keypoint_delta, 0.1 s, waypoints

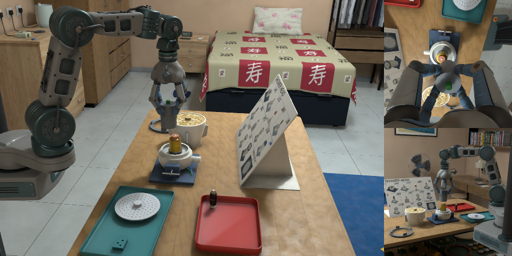R -72 450 1153, 0 100 1, -70 -1 71, 47, tips 0 -32 157, 33 0 158, 0 34 157, -34 0 157. Base. Camera 675, 0 41 91, 100 -1 0

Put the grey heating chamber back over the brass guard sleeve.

R521522482491500508512501489t500516494i475500490m500475489r524500490 B500500500
